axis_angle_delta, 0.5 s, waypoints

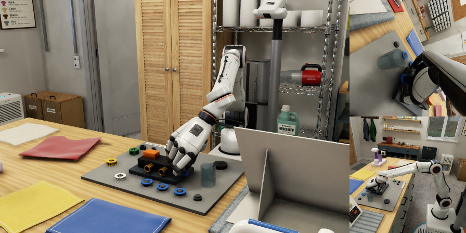R 727 39 38, -1 -42 -91, 100 -2 0, 28, tips 23 32 155, 23 101 156, 9 62 106, -14 58 94, -30 55 85. Base. Camera 1719 571 578, -84 -47 -29, -48 88 -2

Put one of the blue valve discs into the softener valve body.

position: 0.0 -0.1 -1.0; rotation: -0.06 -0.31 0.95 0.4; gripper: 2.6; thumb: 0.1 0.3 0.0; index: 0.0 -0.2 0.0; middle: 0.0 0.0 0.0; ring: 0.0 0.0 0.0; little: 0.0 0.0 0.0
